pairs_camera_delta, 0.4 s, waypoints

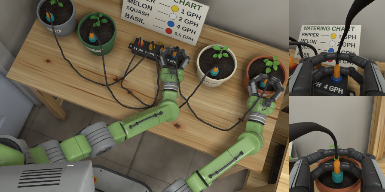R 445 -71 1329, 33 -91 24, 94 32 -8, 1, tips 18 -9 129, 18 7 130, -18 12 129, -18 -12 129. L 121 -188 1466, 12 -95 28, 99 12 -5, 0, tips 19 9 129, 18 -6 130, -18 -12 129, -18 13 129. Base. Camera 2226, 0 -29 -96

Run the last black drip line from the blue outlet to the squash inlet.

R: position x=+0 y=-1 z=+3 rotation rx=-0.1 ry=+0.1 rz=+0.1 grip=+28 thumb thumb_x=+0 thumb_y=-12 thumb_z=+2 index index_x=+0 index_y=+14 index_z=+1 middle middle_x=+0 middle_y=+10 middle_z=+2 ring ring_x=+0 ring_y=-10 ring_z=+2 | L: position x=+1 y=+0 z=+4 rotation rx=-0.1 ry=+0.4 rz=-0.1 grip=+23 thumb thumb_x=+0 thumb_y=+12 thumb_z=+2 index index_x=+0 index_y=-13 index_z=+1 middle middle_x=+0 middle_y=-8 middle_z=+2 ring ring_x=+0 ring_y=+6 ring_z=+2 | base forward=+0 left=+0 turn_left=+0.0
